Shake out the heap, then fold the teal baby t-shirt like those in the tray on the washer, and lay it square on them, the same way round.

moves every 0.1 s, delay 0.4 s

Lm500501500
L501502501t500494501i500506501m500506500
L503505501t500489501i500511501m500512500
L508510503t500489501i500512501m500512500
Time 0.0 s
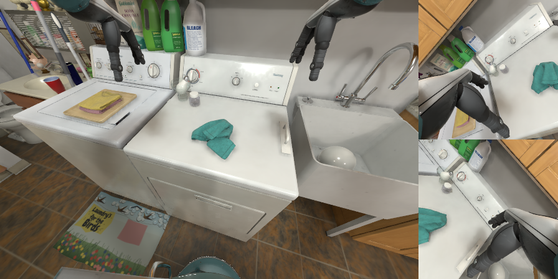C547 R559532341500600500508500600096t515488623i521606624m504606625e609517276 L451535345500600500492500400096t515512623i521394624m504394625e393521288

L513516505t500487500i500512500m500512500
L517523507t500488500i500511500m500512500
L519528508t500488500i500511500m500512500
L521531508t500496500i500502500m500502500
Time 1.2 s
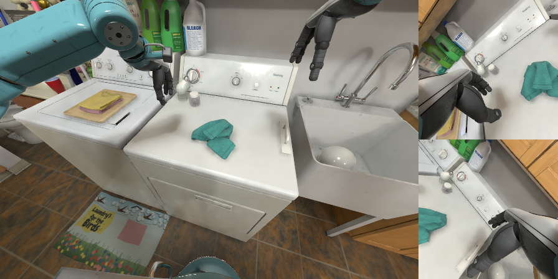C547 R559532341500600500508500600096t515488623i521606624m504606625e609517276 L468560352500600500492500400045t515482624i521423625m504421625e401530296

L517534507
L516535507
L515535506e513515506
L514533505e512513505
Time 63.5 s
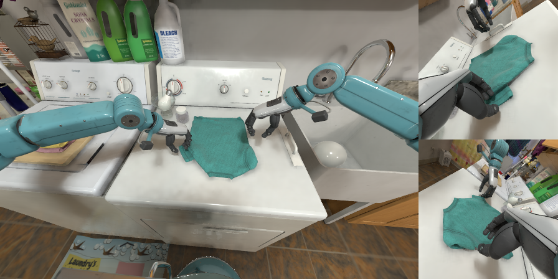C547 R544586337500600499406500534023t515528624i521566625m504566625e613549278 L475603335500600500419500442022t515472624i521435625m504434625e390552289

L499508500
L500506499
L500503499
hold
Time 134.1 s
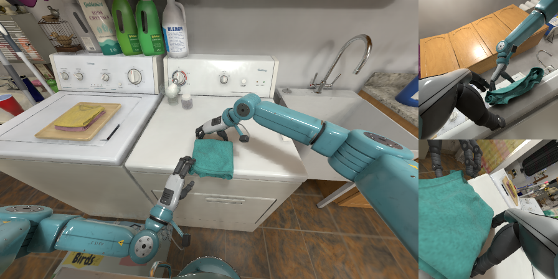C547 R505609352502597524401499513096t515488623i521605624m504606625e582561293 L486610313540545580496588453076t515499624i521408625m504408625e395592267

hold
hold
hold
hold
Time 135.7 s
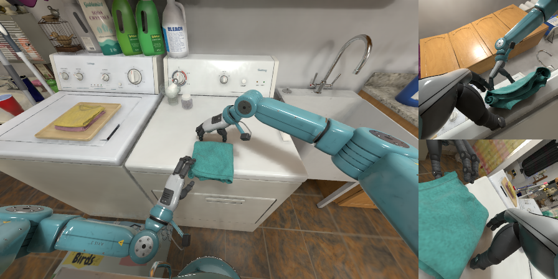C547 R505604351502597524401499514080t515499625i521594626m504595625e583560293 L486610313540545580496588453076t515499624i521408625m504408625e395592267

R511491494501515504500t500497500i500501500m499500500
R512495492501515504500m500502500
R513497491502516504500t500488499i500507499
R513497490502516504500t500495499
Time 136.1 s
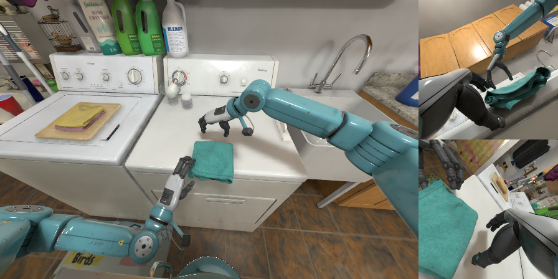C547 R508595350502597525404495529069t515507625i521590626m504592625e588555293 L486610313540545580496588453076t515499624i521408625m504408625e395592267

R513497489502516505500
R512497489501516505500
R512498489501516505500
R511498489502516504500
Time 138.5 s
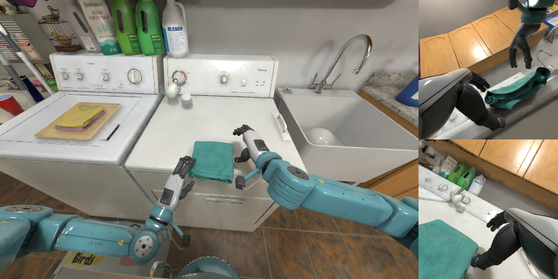C547 R526594329471578555506444582076t515501624i521593625m504593625e609583266 L486610313540545580496588453076t515499624i521408625m504408625e395592267

R493511474516500498500
R489512467515500498500
R485514464513500499500
R486516474510500500500
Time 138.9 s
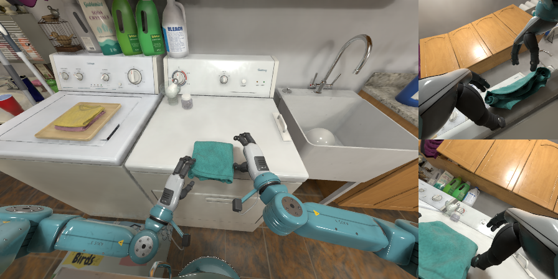C547 R525596324472563573506426566076t515501624i521593625m504593625e609591257 L486610313540545580496588453076t515499624i521408625m504408625e395592267

R489517488506500500500
R493518497e493505500
R496517500
R498513501
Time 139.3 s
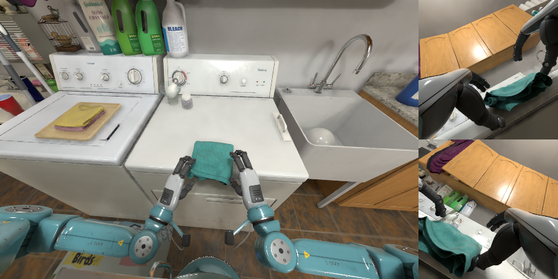C547 R520601310473547584504414550076t515501624i521593625m504593625e606598248 L486609313540545580496588453076t515499624i521408625m504408625e395592267

R498509501
R499504501
hold
hold
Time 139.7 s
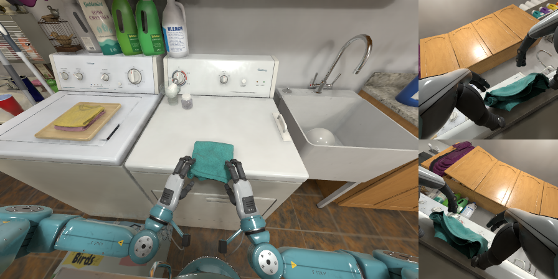C547 R517608309473544586504412547076t515501624i521593625m504593625e602602246 L486610313540545580496588453076t515499624i521408625m504408625e395592267

hold
R500503500 L501502501
R500507501 L501504502
R499508502 L501506503
R499507504 L501506505
R500504506 L502504506
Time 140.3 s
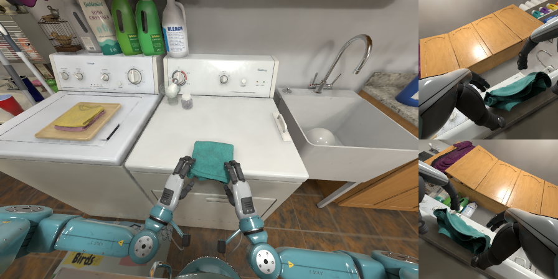C547 R517610309473544585504412547076t515501624i521593625m504593625e601602246 L486610313540545580496588453076t515499624i521408625m504408625e395592267

R501501509 L502502507
R501500511 L501502509
R501500513 L501501509
R501500512 L501501508
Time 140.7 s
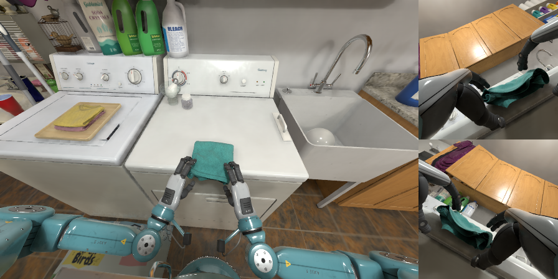C547 R517613310473544585504412547076t515501624i521593625m504593625e600603246 L487612314540544580496588453076t515499624i521408625m504408625e396593267

R501500510 L501501506
L500500503
hold
R500500500
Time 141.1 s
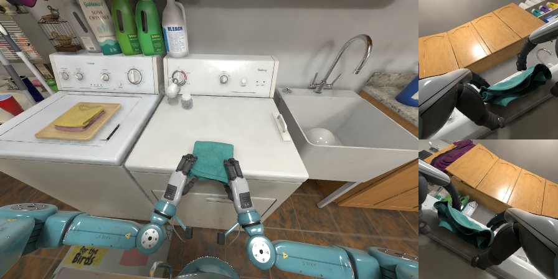C547 R517613314473544585504412547076t515501624i521593625m504593625e600602247 L487612318540544580496588453076t515499624i521408625m504408625e397593268

hold
Rt500504500i500497500m500497500 Lt500497500i500504500m500503500
R500499499t500506500i500495500m500495500 L500499499t500495500i500507500m500505500
R500497498t500506500i500495500 L500498499t500495500m500505500
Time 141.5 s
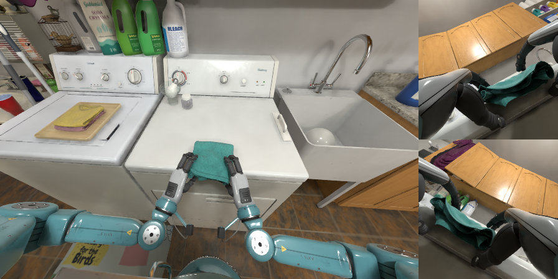C547 R517613317473544585504412547076t515501624i521593625m504593625e600602249 L488613319540545580496588453076t515499624i521408625m504408625e397592269

R500497498t500505500i500495500m500495500 L500498498t500495500i500506500m500505500
R500498498t500505500i500495500m500495500 L500498498t500495500i500506500m500505500
R500498498t500505500i500495500m500495500 L500498498t500495500i500506500m500505500
R500498498t500505500i500495500m500495500 L499498499t500495500i500505500m500505500
R500498499t500504500i500495500m500495500 L499498499t500495500i500505500m500505500
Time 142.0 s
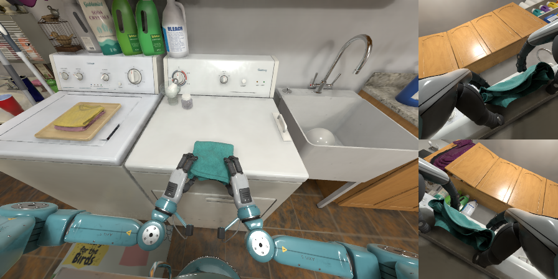C547 R517612317473544585504412547066t515507624i521588625m504588625e600602248 L488612319540545580496588453065t515494624i521414625m504413625e397592269

R500498499t500504500i500495500m500495500 L500498499t500496500i500505500m500505500
R500498499t500504500i500495500m500495500 L500498498t500496500i500505500m500505500
R500498499t500504500i500495500m500495500 L500498498t500496500i500504500m500505500
R500498499t500504500i500495500m500495500 L500498499t500496500i500504500m500505500
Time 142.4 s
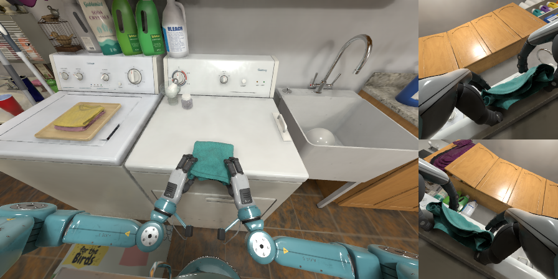C547 R517611316473544585504412547054t515513624i521581625m504582626e600602248 L487611318540545580496588453053t515488624i521421625m504419625e397592268

R500498499t500504500i500495500m500495500 L500498499t500496500i500504500m500505500
R500498499t500504500i500495500m500495500 L500498500t500496500i500504500m500505500
Rt500504500i500495500m500495500 L500498500t500496500i500504500m500505500
R500499500t500504500i500495500m500495500 Lt500496500i500504500m500505500
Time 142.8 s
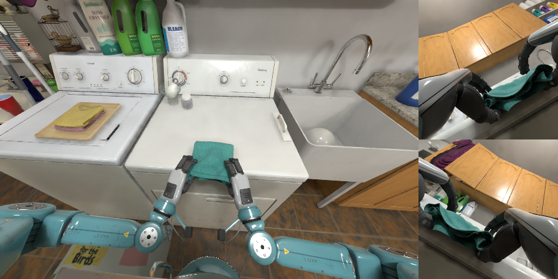C547 R517610315473544585504412547043t515517624i521575625m505575626e601602248 L487610318540545580496588453042t515484624i521427625m504425625e396592268

R500498500t500504500i500495500m500495500 L500498500t500495500i500504500m500505500
Rt500504500i500495500m500494500 Lt500495500i500504500m500505500
R500498500t500504500i500495500m500494500 L500498500t500495500i500504500m500505500
R500498500t500504500i500495500m500494500e501497504 Lt500495500i500504500m500506500
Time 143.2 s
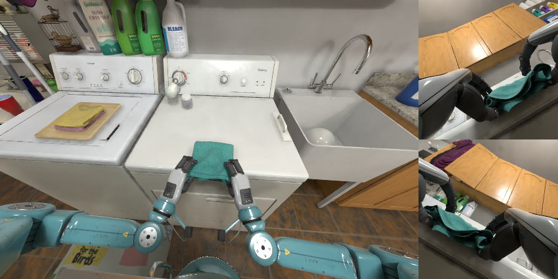C547 R517610315473544585504412547032t515522624i521569625m505569626e601602248 L487609317540545580496588453032t515479624i521432625m504431625e396592268

Rt500505500i500495500m500494500e501497504 L500498501t500494500i500504500m500506500
R500499501t500505500i500495500m500494500 L500498502t500493499i500504500m500506499
R500498501t500506500i500495500m499494500 L501498503t500492499i500504500m500506499
Rt499507500i500494500m499494500 Lt500491499i500505500m500505500
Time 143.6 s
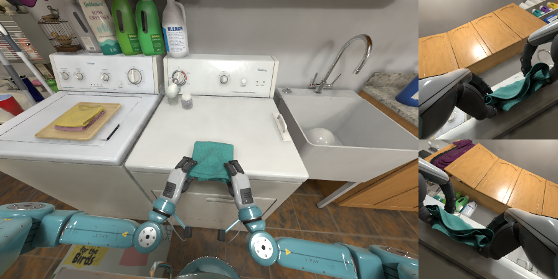C547 R517609315473544585504412547022t516526624i521563625m505562626e601602248 L487609317540545580496588453023t515475625i521437625m504438626e396592268

Rt499508499i500494500m500493499 L500498504i500505500m500505500
R501499502t499509499i500494500m500493499 L500498505t500490499i500505500m500505500
R501499502t500511499i500494499m500494499 Lt500488499i500505500m500506500
R501499502i500494498 L501499505i500505500m500505500
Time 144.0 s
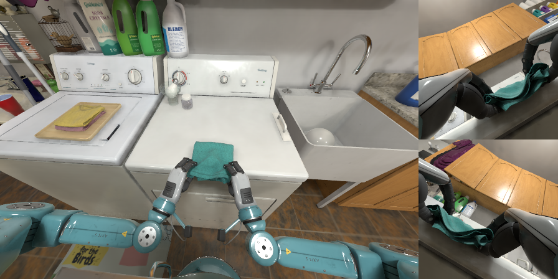C547 R517609315473544585504412547013t516528625i521556626m504555626e601601249 L487608318540545580496588452016t515475625i521442625m504445625e396592269

Rt500512498 L501499506t500486498i500506499
Rt501520494i499490496m501492496 Lt500484498i500506498
Rt502532487i498482492m502488493 Lt500483498m500502499
Rt504542481i497476488m502485492 Lt500482497
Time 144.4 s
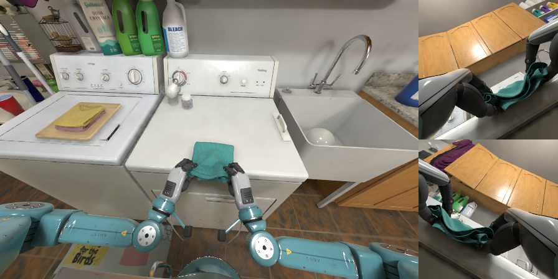C547 R517608315472544585504412547006t516530626i521551626m503550627e601601249 L487608318541545579496588452011t515475626i521447626m504450626e396591269

Rm500484491 Lt500480497
Lt500479497
Rm500485491
Lt501471492i499508497m501506497
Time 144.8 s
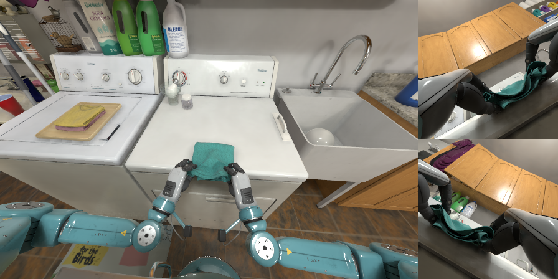C547 R517608315473544585504412547003t516532626i521550625m507550627e601601249 L487608318541546579496587452007t515474627i521452625m504452626e396591269

Lt503457485i498517492m501510494
Lt504449478i497523488m501513492
hold
hold
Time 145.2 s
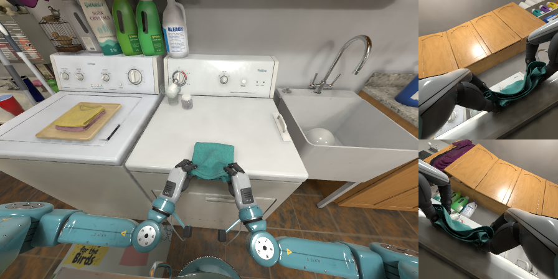C547 R517608315472544585504412547003t516532626i521549625m505550627e601601249 L488608318541546579496587451005t515472628i521451625m504452626e396591269

hold
hold
R501500502 L500497507
R501499501 L500496505
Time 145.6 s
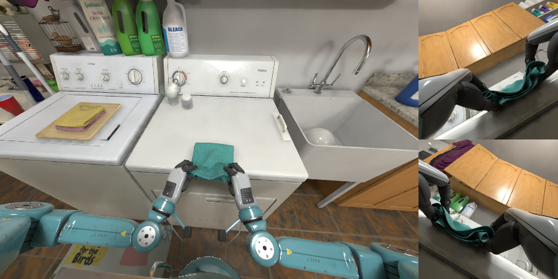C547 R517608315472544585504412547003t515532626i521549625m504550627e601601249 L488608317541546579496587451002t515470628i521452625m505454625e396591269

R500497501 L500496504
R500495501 L500496503e501498505
R500494501 L500494503
R500495500t503534486i498481491m501487493 L500493503t504451479
R500494500t502527491i499486494m501490495 L500493503
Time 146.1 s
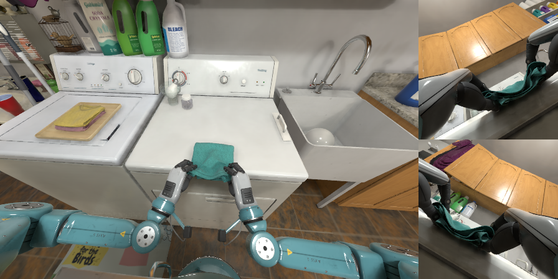C547 R517607315473544585504412547003t515532626i521549625m504550627e601601249 L487607317541546579496587452001t515469627i521452625m505454625e395591268

R501494500t502523492i499488495m501491495 L500494502t503459484i498519491m500509495
R501495500 L500494502t502467489i498514494m500507497
R500497500 L500496502t501471491i499512495m500506497
R500498500 L499498501
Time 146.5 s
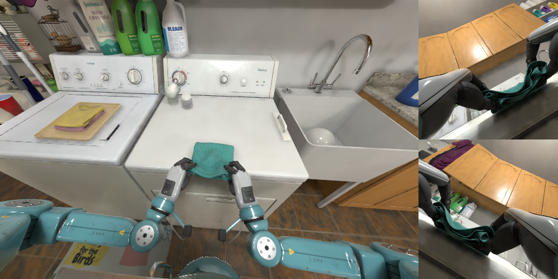C547 R517605314473544585504412547003t515532626i521550625m503550627e602601249 L487605317540545580496588453001t515468627i521451625m505453625e395590269

L499499500
Lt502471491
hold
hold
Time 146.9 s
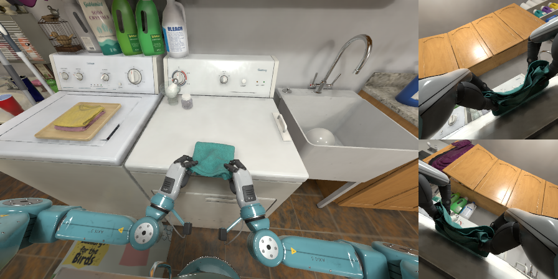C547 R517603314473544585504412547003t516531626i522550626m503550627e602600249 L487603318540545580496588453001t515467627i525452625m505452626e395590270

R500499502499500500500 L500498501
R500496504498500500500 L501496503498500500500
R501492507496500500500 L500493506495500500500
R501490509493500500500 L500490508493500501500
R502487512491500501500 L500486511491500501500
R502483515489500501500 L501483514489500501500
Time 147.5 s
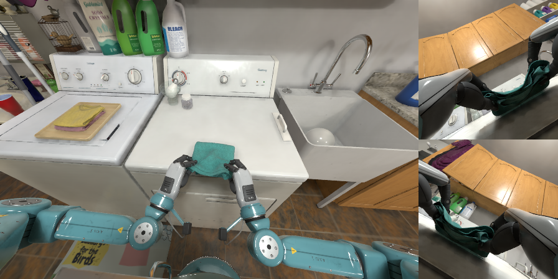C547 R518603315473545585504412548003t516531626i522550626m503550627e602600249 L487602318540544580496588453001t515467627i523451625m505452626e395589270

R502481517488500501500 L501482515488500501500
R502480517487500501500t502526491i497487494e500486524 L501481515487500501500
R502481517487500501500t501524492i497488495e499483525 L501481516487500501500e500479519
R502481517487500501500 L501481516487500501500
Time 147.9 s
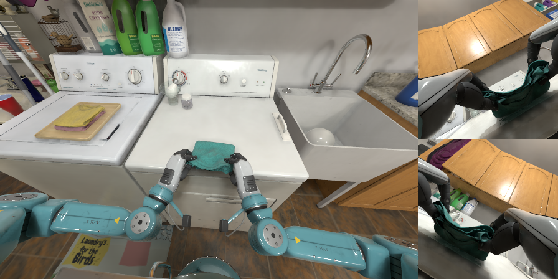C547 R518599318472552581505417555003t516531626i522550626m503550627e602599252 L487599322540552575496583445001t515467627i523451625m505452626e394586272

R501481517487500501500 L500481516487500501500
R501482517487500501500t503526492i501486495m501491496 L501482516487500501500
R501482517487500501500t502524492i501488495m501492496 L501482517487500501500t503469490i497512495m500507496
R502482516487500501500 L502482517487500501500t503471491i497511495
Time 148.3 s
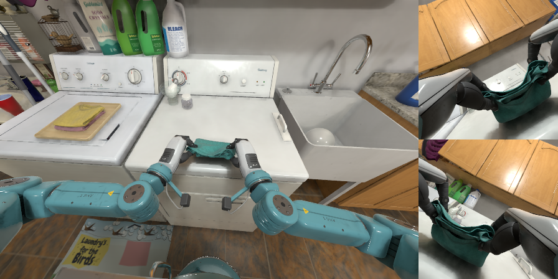C547 R519591325471566570506429570003t514531626i519550625m504549626e602593262 L488591328539566564495572430001t514467627i523451625m505452626e394579279

R501481516487500501500t502526492 L501482516487500501500t503469490i496512495
R501481516487500501500e495477522 L501481515486501501500t503471491i496511495e505474515
R501481514487499501500t502527491i499488495m501492496 L501480515486501501500e505474514
R502480513487500501500 L501480514487500501500t504468489i501515494m501508496e506476512
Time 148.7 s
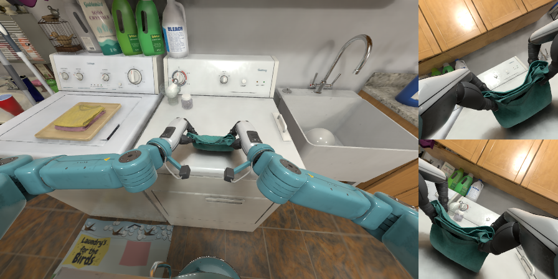C547 R519584332470577556507443582003t515530626i522548625m503549626e600586271 L488584334538577551494557418000t514467627i523452625m504452626e395571286

R501479513487500501500t502525492i497489495 L501479512487500501500t504470490i500514494
R500477512487500501500i495491496 L501478512487500501500t504472492i502513495m501507497
R501477511487500501500 L501478511488500501500t504472491
R501478510488500501500i498489495 L501478510488500501500
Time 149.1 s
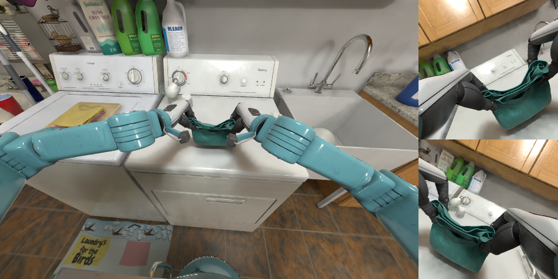C547 R520576338469586541507460591003t515530626i522549625m503549626e598577280 L489576340537586535492540409001t513467627i519450625m504452626e397560292

R501481508490500501500 L501481508490500501500t503472491
R501485506492500500500 L500484506492500501500
R500490504495500500500 L500490504495500500500
R500493503497500500500 L500493503497500500500
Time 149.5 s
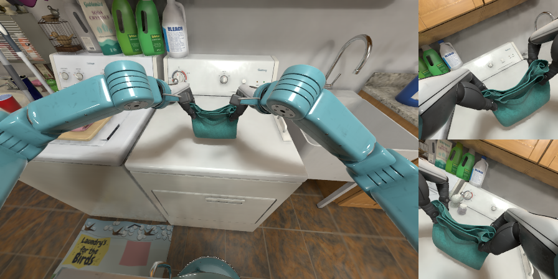C547 R520567343468592523508478597003t514530626i522549625m503549626e593568287 L489567345536592518492522403001t514466627i521450626m504452626e401552297

hold
hold
hold
hold
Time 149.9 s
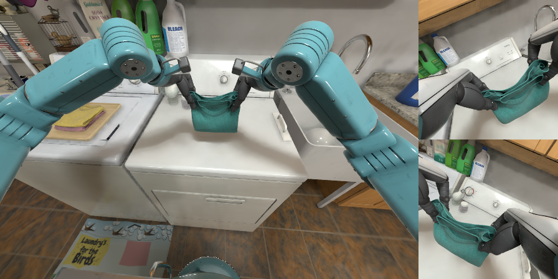C547 R520561345467594512508490599003t514530626i520548625m503549626e589561291 L489561347535593507492510401000t514466627i522450626m505451627e405546300

hold
hold
hold
hold
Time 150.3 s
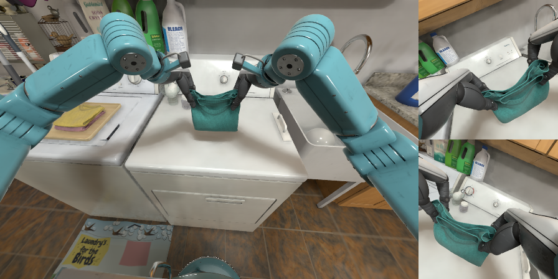C547 R520560345467594511508491599003t514530626i520548625m503549626e589560291 L489560348535594506492509401000t514466627i522450626m505451627e405546300

hold
hold
B501501500
B501505500
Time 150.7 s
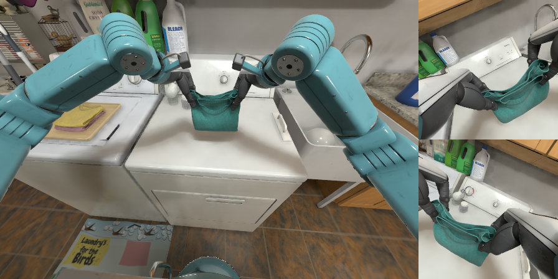C547 R520560345467594511508491599003t514530626i520548625m503549626e589560291 L489560348535594506492509401000t514466627i522450626m505451627e405546300

B502512500
B504519500
B505526500
B505532499
B506537499
B508542499
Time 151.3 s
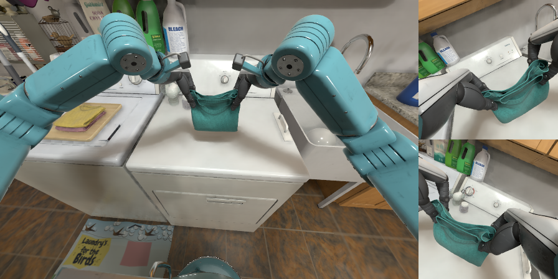C547 R520560345467594511508491599003t514530626i520548625m503549626e588561291 L489560348535594506492509401000t514466627i522450626m505451627e405546300

B509548499
L499500501499500500500 B510553499
L499500500 B510557500
B510560500
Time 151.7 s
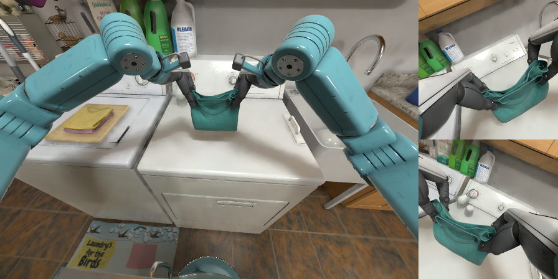C547 R520560345467594511508491599003t514530626i520548625m503549626e589561291 L489560348535594506492509401000t514466627i522450626m505451627e405546300

B511563499
B512566498
B513568499
B513569499
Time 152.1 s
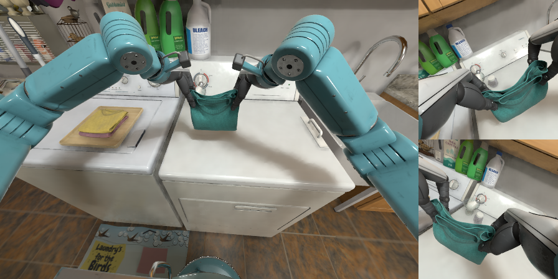C547 R520560345467594511508491599003t514530626i520548625m503549626e589561291 L489560348535594505492508401000t514466627i522450626m505451627e405546300

B512569499
B512569499
B512569499
B512568499
